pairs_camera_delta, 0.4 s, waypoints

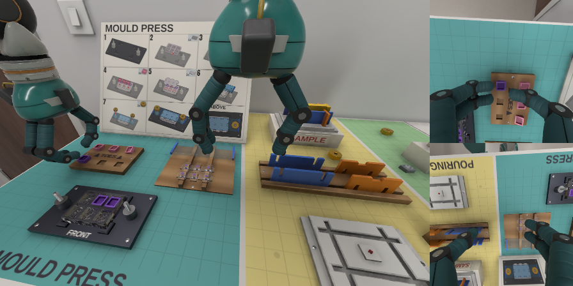R 39 -1 220, 0 82 57, -99 -8 12, 79, tips 0 -49 145, 12 47 147, -12 47 147. L -285 19 339, -1 83 56, 15 -56 82, 22, tips 0 20 130, 12 -19 131, -12 -19 131. Base. Head -12 34. Camera 241, 0 -82 -57

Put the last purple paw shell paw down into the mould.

R: position x=+0 y=+0 z=+0 grip=+1 thumb thumb_x=+0 thumb_y=+0 thumb_z=+0 index index_x=+0 index_y=+0 index_z=+0 middle middle_x=+0 middle_y=+0 middle_z=+0 | L: position x=+1 y=+13 z=+8 rotation rx=+0.3 ry=-0.1 rz=+0.2 grip=-1 thumb thumb_x=+0 thumb_y=+0 thumb_z=+0 index index_x=+0 index_y=+0 index_z=+0 middle middle_x=+0 middle_y=+0 middle_z=+0 | base forward=+0 left=+0 turn_left=+0.0
